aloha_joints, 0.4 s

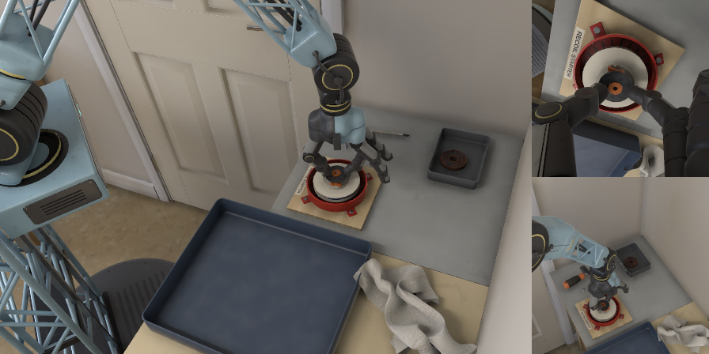R joints 23 37 2 110 -2 33 10, 639 -226 85, 0 0 -100, 87 -49 0, 25, tips 0 -29 176, 30 105 172, 0 19 179, -30 95 176. Torso joints 515. Base. Camera 275 -908 936, 19 65 -74, 90 -42 -14
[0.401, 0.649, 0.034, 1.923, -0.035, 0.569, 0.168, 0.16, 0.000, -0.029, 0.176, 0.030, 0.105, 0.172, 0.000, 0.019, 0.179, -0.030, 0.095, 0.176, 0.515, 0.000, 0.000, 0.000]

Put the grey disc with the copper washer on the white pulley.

[0.401, 0.648, 0.034, 1.923, -0.035, 0.569, 0.168, 0.23, 0.000, -0.030, 0.176, 0.030, 0.120, 0.161, 0.000, 0.028, 0.178, -0.030, 0.120, 0.160, 0.515, 0.000, 0.000, 0.000]
